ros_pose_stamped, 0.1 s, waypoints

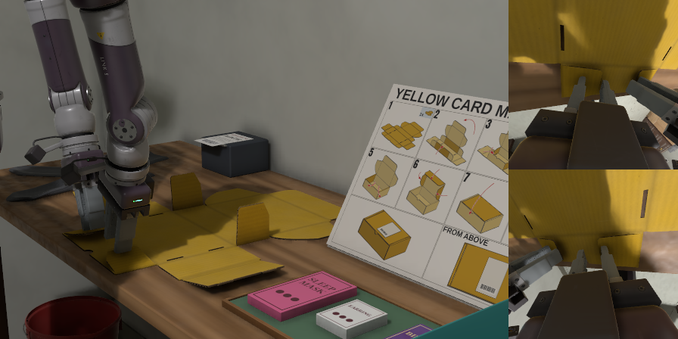R 353 -5 31, 0 33 -94, -2 -94 -33, 30. L 355 99 29, -1 -32 -95, -3 -95 32, 30. Base. Camera -161 -1139 475, 55 79 -26, 82 -57 -1
right_pose: {position: {x: 0.3533, y: -0.0048, z: 0.0314}, orientation: {x: -0.985, y: 0.009, z: 0.001, w: 0.170}}
right_gripper: {position: 0.0297}
left_pose: {position: {x: 0.3552, y: 0.0993, z: 0.0294}, orientation: {x: 0.987, y: -0.017, z: -0.002, w: 0.162}}
left_gripper: {position: 0.0295}
base: {forward: 0.0000, left: 0.0000, turn_left: 0.000}

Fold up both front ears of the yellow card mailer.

right_pose: {position: {x: 0.3528, y: -0.0041, z: 0.0290}, orientation: {x: -0.985, y: 0.009, z: 0.000, w: 0.170}}
left_pose: {position: {x: 0.3557, y: 0.0986, z: 0.0272}, orientation: {x: 0.987, y: -0.017, z: -0.001, w: 0.163}}
left_gripper: {position: 0.0296}
base: {forward: -0.0002, left: -0.0007, turn_left: 0.000}
